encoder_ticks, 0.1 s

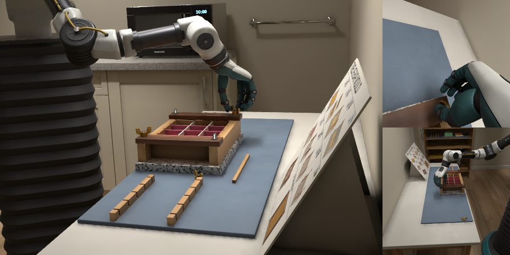R joints 15 43 81 57 -64 -26, 491 -481 109, 0 0 -100, 95 30 0, 23, tips 17 29 123, 21 65 125, 4 68 125, -13 66 121, -27 69 109. Torso joints 454. Base. Camera 46 -1747 387, 24 94 -24, 97 -26 -4
2217,2542,2968,2701,1316,1750,23,17,29,123,21,65,125,4,68,125,-13,66,121,-27,69,109,454,0,0,2048

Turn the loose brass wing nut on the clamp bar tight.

2201,2558,2978,2717,1325,1754,0,17,44,117,21,56,122,4,62,123,-13,67,121,-27,68,109,454,0,0,2048
